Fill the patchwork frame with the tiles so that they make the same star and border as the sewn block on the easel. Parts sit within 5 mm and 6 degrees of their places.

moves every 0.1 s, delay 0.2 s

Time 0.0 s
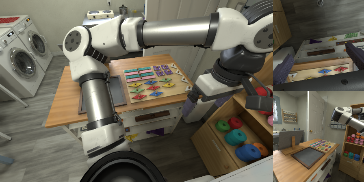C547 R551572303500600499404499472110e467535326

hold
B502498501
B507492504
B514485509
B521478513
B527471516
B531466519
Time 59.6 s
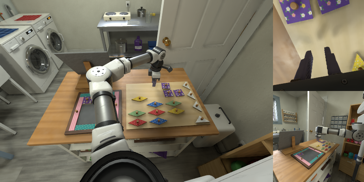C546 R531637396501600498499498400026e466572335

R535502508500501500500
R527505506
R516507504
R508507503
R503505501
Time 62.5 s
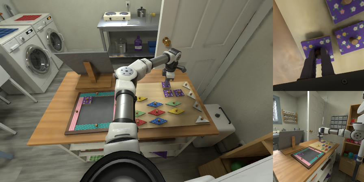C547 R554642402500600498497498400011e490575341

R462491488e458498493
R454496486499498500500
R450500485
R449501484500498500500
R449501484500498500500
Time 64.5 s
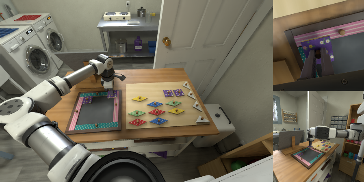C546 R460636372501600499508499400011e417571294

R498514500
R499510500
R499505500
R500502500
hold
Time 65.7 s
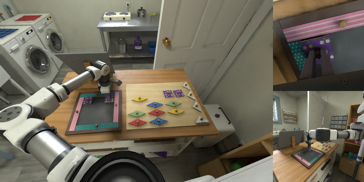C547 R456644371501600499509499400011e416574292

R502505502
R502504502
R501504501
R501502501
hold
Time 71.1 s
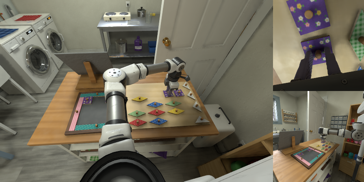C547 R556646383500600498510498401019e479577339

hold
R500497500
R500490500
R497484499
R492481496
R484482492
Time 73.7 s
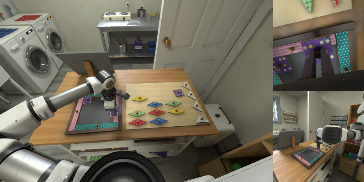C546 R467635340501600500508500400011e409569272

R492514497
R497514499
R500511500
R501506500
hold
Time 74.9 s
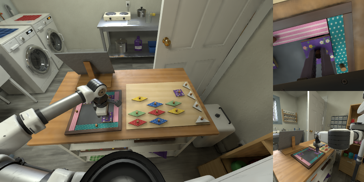C547 R459643336501600499509499400011e407572264

R502505499
R502505498
R502504498
R502503499
R501502499
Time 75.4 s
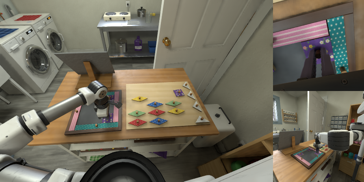C547 R459645335501600499508499400011e407573264

hold
hold
R500500500
hold
hold
hold
R500500500500500500515
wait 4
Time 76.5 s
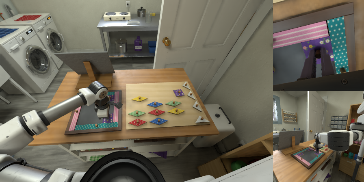C547 R460645335500600499509499400011e407573264

hold
R500498500
R500493499
R502488500
R507485503
R515485506
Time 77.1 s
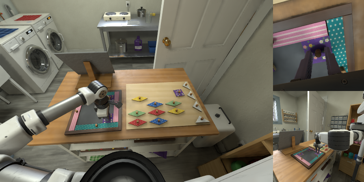C547 R460644335501600499509499400026e407573264

R526487511500499500500
R538492516
R547496521500499500500
R551499523500499500500
R552500523500499499500
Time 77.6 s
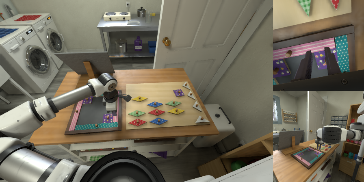C546 R473637340500600499510499400026e409569275

R552500522500499499500
R553500522500499500500
R553500522500499500500
R553500522e537506544
R553500523501499499500
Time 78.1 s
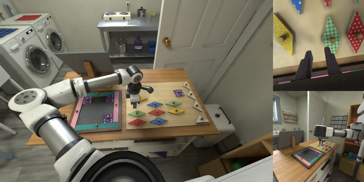C546 R498637352500600499511498401026e423570303

R553500523501498500500
R552500523
R552500522500499500500
R552499522
R552499523501499499500
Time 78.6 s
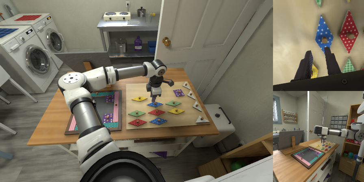C547 R528637365500600498514498401026e446571325

R553500523
R552500523501499500500
R551499522501498500500
R546499520
R540501518
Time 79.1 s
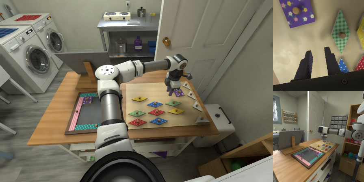C547 R556637377500600498516498401026e473572338

R530504514
R521506510
R512507506
R505507504500499500500
R501504502
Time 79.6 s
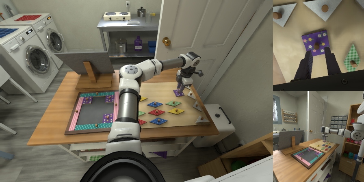C547 R574639384500600498517498401026e495574341

hold
hold
R500503500
R500507500
R500511500
R500511500
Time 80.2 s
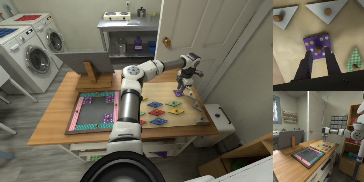C546 R574641385500600498518498402026e497575341

R500509500
R500505500
R500502500
hold
hold
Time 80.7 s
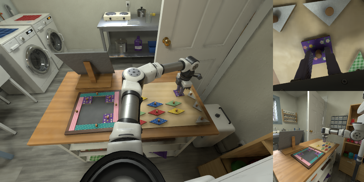C547 R574646385500600498518498402026e497577341

R500500500500501500474
hold
hold
hold
hold
hold
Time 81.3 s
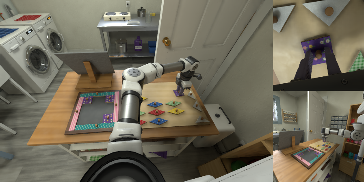C547 R574646385500600498517498401022e498577341

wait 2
R500496500
R500490500
R497484499
R492480497
R482481494
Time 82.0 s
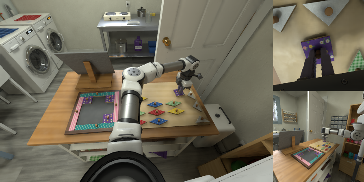C547 R574644385500600498517498401011e497576341

R471485490
R460491486
R451497483e446501491
R446500482499501500500e443502487
R445501482
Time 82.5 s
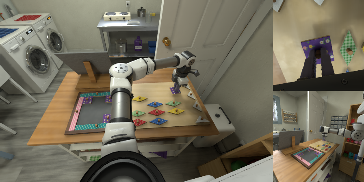C547 R563635381500600499517499401011e483571340

R446500482500501500500
R446500481
R445500481499501500500
R445501482499501501500
R446501482
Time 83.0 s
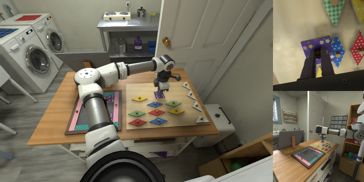C547 R537635372501600499516499401011e454571330

R446500482500501500500
R446500482e459502461
R446500482499501500500
R446500481
R445500481
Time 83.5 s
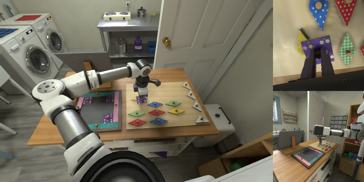C546 R505635361501600500514499401011e430570312

R446500482500501501500
R446500482
R446500482500501500500e478501450
R445500481e482502450
R445500481499501500500e487501454
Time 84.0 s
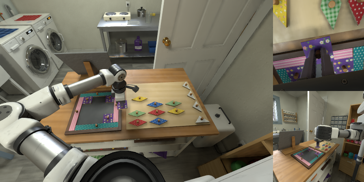C547 R477635351501600499512499401011e414569287

R446500482e489500454
R446500482500501501500
R446500481
R449500482
R454500485500501500500
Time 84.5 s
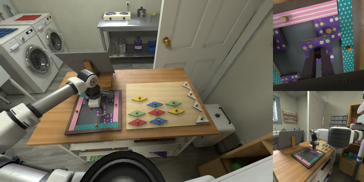C547 R448635341501600499511499401011e407570261

R463502488
R473506491
R483510494
R492515497
R498514499
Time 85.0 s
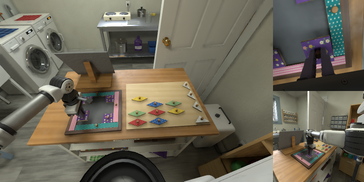C546 R426636333501600500509500400011e406570246

R500510500
R500505500
R500502500
hold
hold
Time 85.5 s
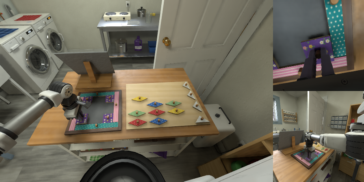C547 R424642333501600500510500400011e406573245

hold
hold
R501500500
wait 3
R500501500
R499503500499501500500
R499504500
R500505500
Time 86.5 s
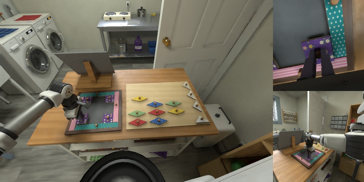C547 R424642333501600500510500400011e406573245

R499505499
R498505498
R498505498
R499504498
hold
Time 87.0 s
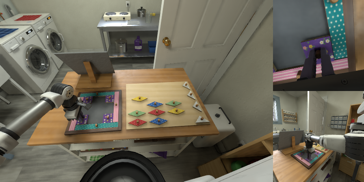C547 R423645332501600499509499400011e406574246

hold
R500501499500500500515
hold
hold
R500500500
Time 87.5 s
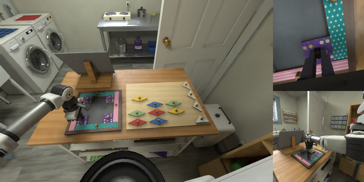C547 R423646332501600500509500400011e406574245

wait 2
R500497500
R500492500
R502487501e500496500
R507484502e500494502
R518485505e500494509
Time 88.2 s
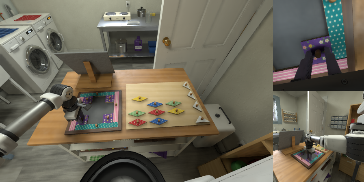C547 R423644332501600499509499400026e406573245

R529488508e500494516
R539492512e500498524
R547497514
R552500514
R553500514
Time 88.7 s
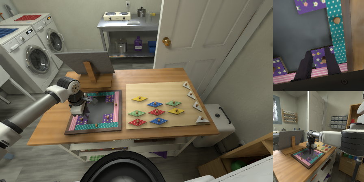C546 R435637335501600499509499400026e406571251

R553500515
R553500515
R552500515
R552500515
R553500514
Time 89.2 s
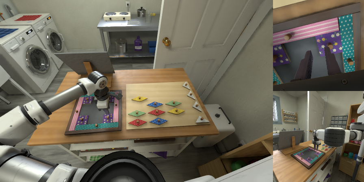C546 R462638343501600499509499400026e409571272

R553500514
R553500515
R553500515e529505546
R553500514
R552500514500501500500
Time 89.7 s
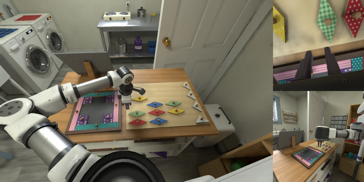C546 R490637351500600499509499400026e419571297

R552499515
R552500515
R552500514
R553500514
R553500515
